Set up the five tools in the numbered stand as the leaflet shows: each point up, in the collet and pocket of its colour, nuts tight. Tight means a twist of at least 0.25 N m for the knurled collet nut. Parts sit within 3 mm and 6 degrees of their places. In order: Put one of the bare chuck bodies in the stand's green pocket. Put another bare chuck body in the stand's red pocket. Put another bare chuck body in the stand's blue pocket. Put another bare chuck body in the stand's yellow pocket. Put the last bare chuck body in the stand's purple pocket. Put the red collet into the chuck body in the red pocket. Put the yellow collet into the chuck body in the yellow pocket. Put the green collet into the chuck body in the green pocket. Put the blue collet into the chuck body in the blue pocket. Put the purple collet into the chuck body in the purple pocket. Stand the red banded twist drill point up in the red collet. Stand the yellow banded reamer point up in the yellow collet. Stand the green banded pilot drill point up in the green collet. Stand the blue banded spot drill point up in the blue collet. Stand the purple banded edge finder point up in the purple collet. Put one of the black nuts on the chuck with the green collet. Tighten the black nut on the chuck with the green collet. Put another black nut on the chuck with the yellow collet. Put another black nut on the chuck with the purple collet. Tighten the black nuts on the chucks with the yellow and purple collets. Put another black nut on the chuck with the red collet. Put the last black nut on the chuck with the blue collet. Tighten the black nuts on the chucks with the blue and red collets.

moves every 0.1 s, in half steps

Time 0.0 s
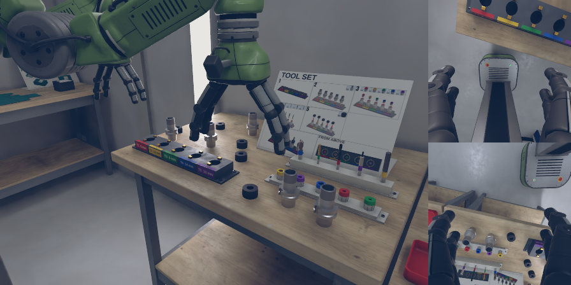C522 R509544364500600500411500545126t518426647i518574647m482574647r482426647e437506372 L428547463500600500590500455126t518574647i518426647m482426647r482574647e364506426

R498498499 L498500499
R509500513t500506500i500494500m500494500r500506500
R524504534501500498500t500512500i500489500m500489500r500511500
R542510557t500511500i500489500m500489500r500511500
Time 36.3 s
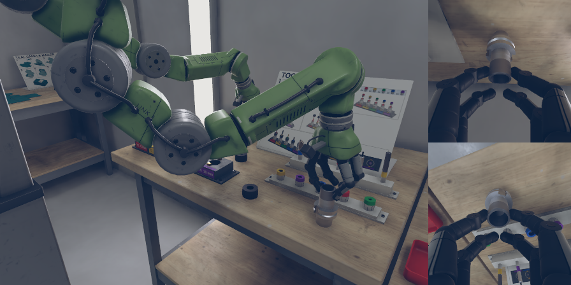C522 R563586389511599507446500584025t518479646i518520646m482505640r482494641e484548369 L539584534534585541423500564025t519521646i518480646m482492641r482508641e452523468

Rt500525488i500465481m500479488r500522487 Lm500525486r500475486
Rt500528488i500462481m500480490r500521489 Lt500472487i500537481m500519490r500481490
Rt500527488i500462480r500520489
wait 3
R496496499
R496494499
hold
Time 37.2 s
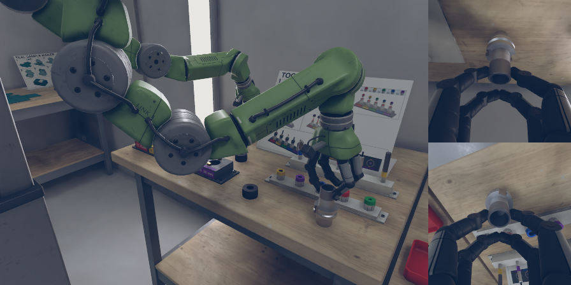C522 R563586389511599507446500584025t519480646i518520646m482504641r482494641e484548369 L539584534534585541423500564024t519520646i518480646m482495640r482505640e452523468

hold
R498490499 L496492499
R496484499 L496486499
R496478499 L496480499
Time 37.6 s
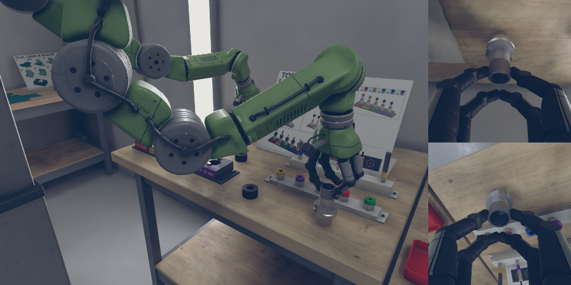C522 R563585389512599507446500584025t519480646i518520646m482504641r482494641e484547369 L539584534534585540423500564024t519519646i518479646m482495640r482505640e452523468

R495472503 L496468499501502498500
R485460516500494500500 L489442496501514498500
R470456535500490500500 L476420490500528500500
R455462557500486500500 L459420483500536500500
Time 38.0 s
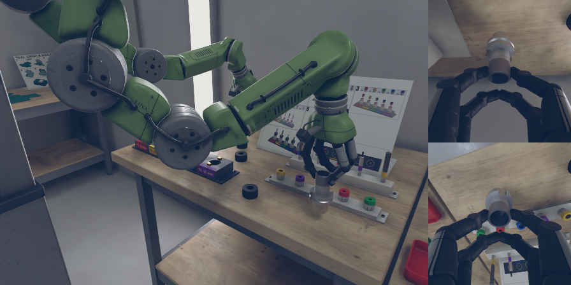C522 R560578394512599508442500582025t519480646i518520646m482504641r482494641e483545369 L537572532539585536432500574024t519519646i518479646m482495640r482505640e448526467

R445474575500484500500 L444434477500540500500
R440480584500482500500 L430454470500540500500
R440484584499484502500 L423468464498540499500
R442484585501484503500 L413484456497540501500
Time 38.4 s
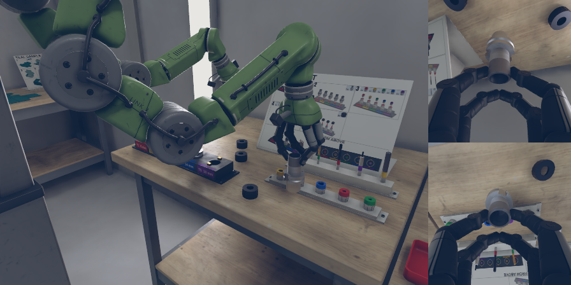C522 R548575411511599509433501574025t519480646i518520646m482504641r482494641e479544372 L523565526548584524456500590024t519519646i518479646m482495640r482505640e437534465

R442482585502484501500 L405492454499542502500
R439482582502484501500 L400500450499542502500
R436482579501482503500 L397504447497540501500
R432482577501482503500e497484518 L395506447497540501500e464516487
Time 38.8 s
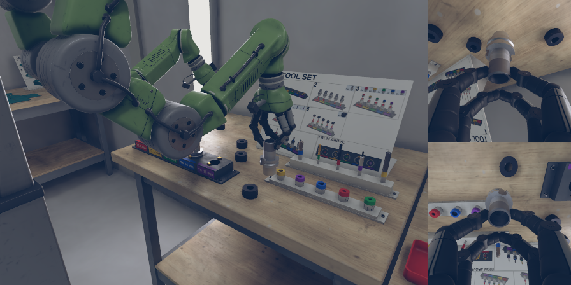C522 R535572429509599510424500565025t519480646i518520646m482504641r482494641e478544375 L502566515552585509483500599024t519519646i518479646m482495640r482505640e421542459

R431482575500482500500 L395506447499542502500
R426484569500482500500e493484517 L393506446500542500500e465514483
R422482564502484501500 L393510446498540499500
R415482558501484503500 L395508447498540499500t500474488i500539479m500519489
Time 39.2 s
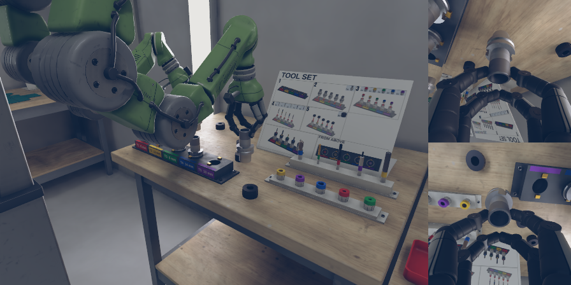C522 R520570444508599511417501555025t519480646i518520646m482504641r482494641e476541378 L481568504553584494512499599024t519519646i518479646m482495640r482505640e409548452

R413484553501482503500 L396508445499542502500
R411488544502482501500 L398506445499542502500
R416494535502484501500 L403508447499540502500
R439508521499486502500 L419506456497534501500
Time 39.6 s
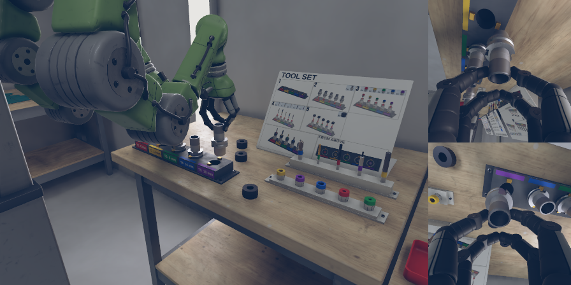C522 R502569453507599513411501545025t519480646i518520646m482504641r482494641e473541380 L460570493549585480540499592024t519519646i518479646m482495640r482505640e399548443

R465520510499488502500 L439504467497526501500
R487516502 L467502479
hold
L499496496499502502500
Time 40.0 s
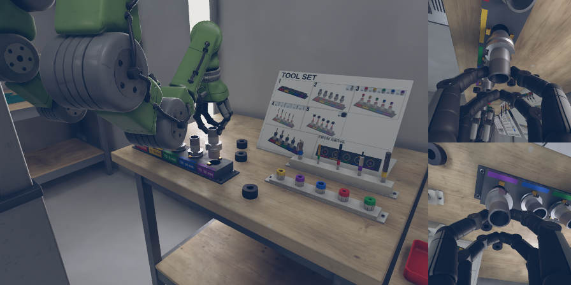C522 R499572454506599513409500541025t519480646i518520646m482504641r482494641e472543381 L454571490547584475547500588024t519519646i518479646m482495640r482505640e396546439

R499496496
hold
L497496497
hold
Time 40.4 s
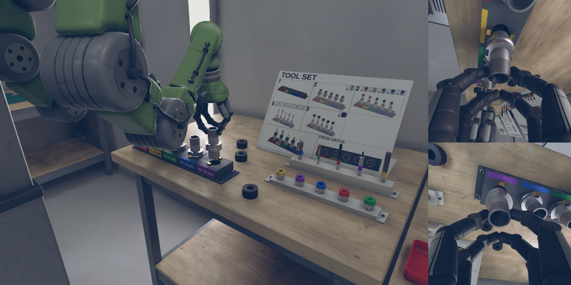C522 R499572454506599513409500541025t519480646i518520646m482504641r482494641e472543380 L454571490547584474548500588024t519519646i518479646m482495640r482505640e396546439

hold
R501496496
hold
R499496496
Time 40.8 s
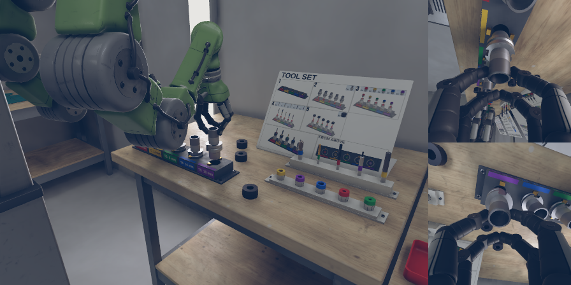C522 R499572454506599513409500541025t519480646i518520646m482504641r482494641e472543380 L454571490547584474548500588024t519519646i518479646m482495640r482505640e396546439

hold
hold
R498504499 L501504496502502501500
R498514499500498500500 L501514496502504501500t499474488i501538479r500481489
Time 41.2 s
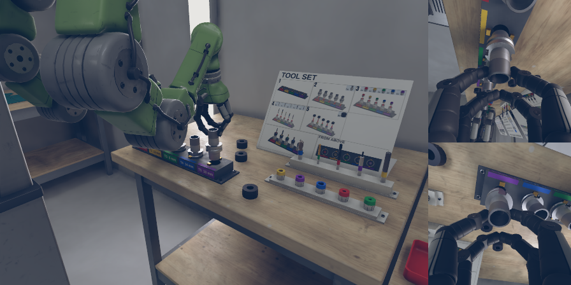C522 R499574454506599513409500541025t519480646i518520646m482504641r482494641e472543380 L454572489547585474549500587024t519519646i518479646m482495640r482505640e396546439

R498516499 L501516498i501538479
R499510497 L499510497i501538479
R497504497 L499506497i501538479
R499500497 Li501538479
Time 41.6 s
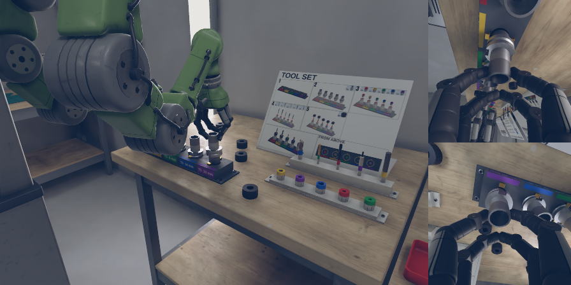C522 R499577454506599513409500540025t519480646i518520646m482504641r482494641e472545379 L455575490546585474549500587024t518520646i518479646m482495640r482505640e396548439

R499500497 L499498497i501538479
R499500496 L499500497i501538479
R499502496 L499502497i501538479
R499502497 L497504497i501538479
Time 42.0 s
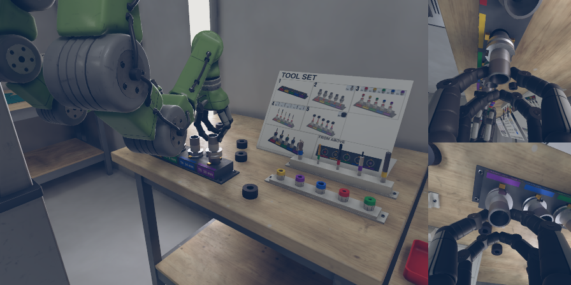C522 R499578454506599513409500540025t519480646i518520646m482504641r482494641e471546379 L454575490546585474549500587024t518519646i518479646m482495640r482505640e396548439

L499504497i501538479
Li501538479
Li501538479
Li501538479
Li501538479
hold
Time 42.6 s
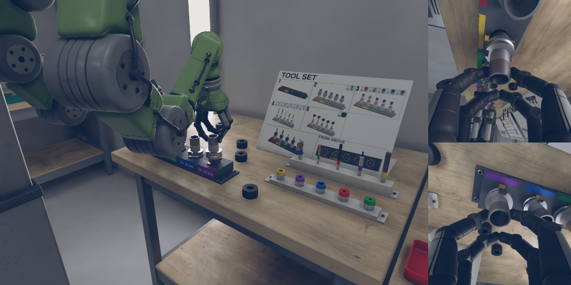C522 R499578454506599513409500540025t519480646i518520646m482504641r482494641e471546379 L454576490546585474549499587024t518519646i518479646m482495640r482505640e396548439

L499498497
L499488497
L499478497
L499472497
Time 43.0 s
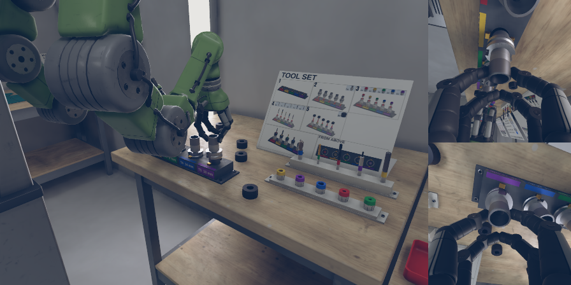C522 R499578455506599513409500540025t519480646i518520646m482504641r482494641e472546379 L454573490546585474549500587024t518520646i518479646m482495640r482505640e396547439

L499476497
hold
hold
hold
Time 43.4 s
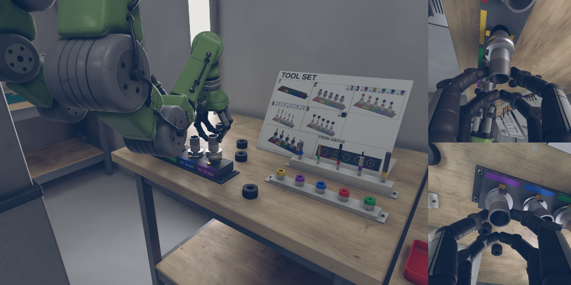C522 R499578454506599513409500540025t519480646i518520646m482504641r482494641e471546379 L454572490546585474549500587024t518520646i518479646m482495640r482505640e396546440

hold
L499500496
L499506496
L497508495
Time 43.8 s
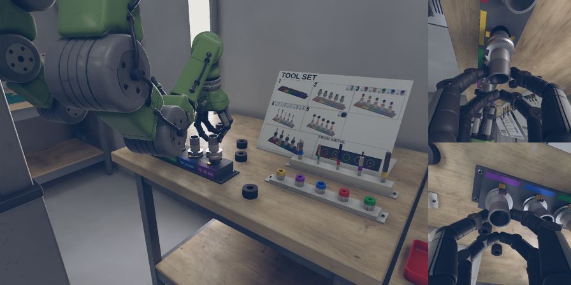C522 R499578454506599513409500540025t519480646i518520646m482504641r482494641e471546379 L454573489546585474549500587024t518520646i518479646m482495640r482505640e396547439

L497508497
L499506497
L499502497
L499500497
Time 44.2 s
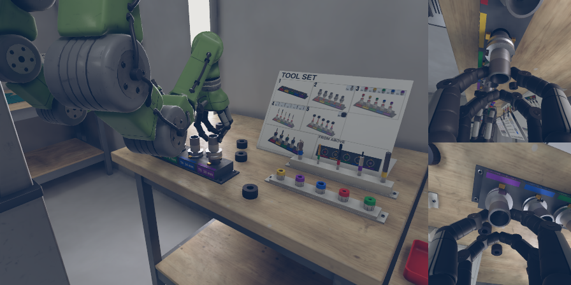C522 R499578454506599513409500540025t519480646i518520646m482504641r482494641e471546379 L454575489547585474549500587024t518520646i518479646m482495640r482505640e396548439

L499500497
L499502497
L499504497
hold
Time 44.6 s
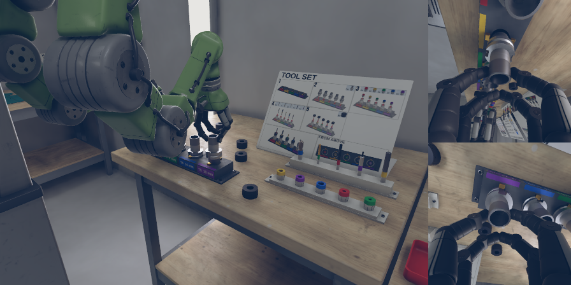C522 R499578454506599513409500540025t519480646i518520646m482504641r482494641e471546379 L454576489546585474549499587024t518520646i518479646m482495640r482505640e396548439

hold
L499492497
L499482497
L501476498
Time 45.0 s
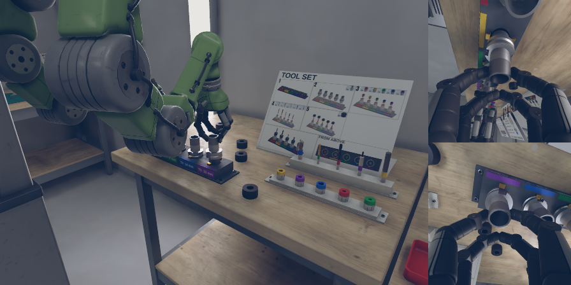C522 R499578455506599513409500540025t519480646i518520646m482504641r482494641e471546379 L454574489546585474549500587024t518520646i518480646m482495640r482505640e396547439

L499474497
L497480495
hold
hold
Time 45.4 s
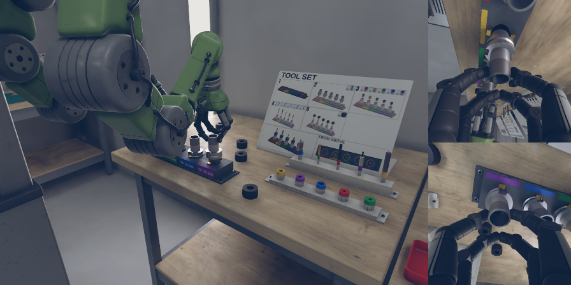C522 R499578454506599513409500540025t519480646i518520646m482504641r482494641e471546379 L454572489546585474549500587024t518520646i518480646m482495640r482505640e396546439

hold
L500502500500498500500
L500508500500496500500
L500510500
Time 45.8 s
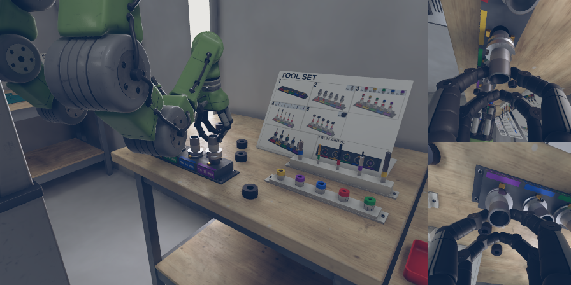C522 R499578455506599513409500540025t519480646i518520646m482504641r482494641e471546379 L455573490547585474548500588024t518520646i518480646m482495640r482505640e396547439

L499508497
L499506497
L497502497
L499500497
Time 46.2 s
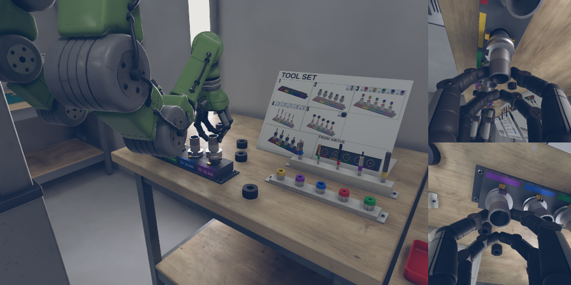C522 R499578454506599513409500540025t519480646i518520646m482504641r482494641e471546379 L454575490547585475548500588024t518520646i518480646m482495640r482505640e396548439

L499500497
L499502497
L499502497
hold
